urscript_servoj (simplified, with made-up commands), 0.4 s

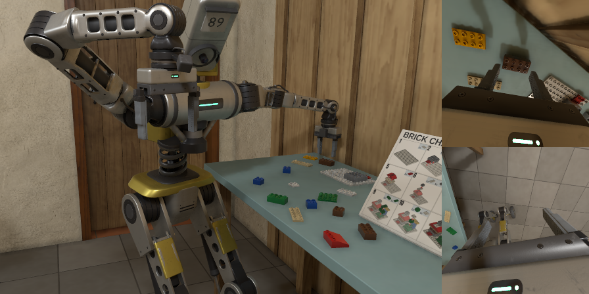R joints -13 129 31 103 -51 92 -151, 369 -321 344, 0 0 -100, 0 -100 0, 110. L joints 101 117 -109 50 -88 80 -156, 32 764 56, 0 0 -100, 100 1 0, 62. Torso joints 349. Base. Camera 1036 -780 497, -72 65 -23, 67 74 1
right: servoj([-0.2327, 2.2446, 0.5340, 1.8030, -0.8817, 1.6140, -2.6305])
right: rq_move(0)
left: servoj([1.7604, 2.0407, -1.8977, 0.8725, -1.5319, 1.3935, -2.7212])
left: rq_move(112)
set_torso([0.349])
set_base([0.000, 0.000, 0.0000])

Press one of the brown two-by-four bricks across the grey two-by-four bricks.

left: servoj([1.7880, 2.0161, -1.9523, 0.8343, -1.5185, 1.3764, -2.7415])
set_base([0.000, 0.000, -0.0004])
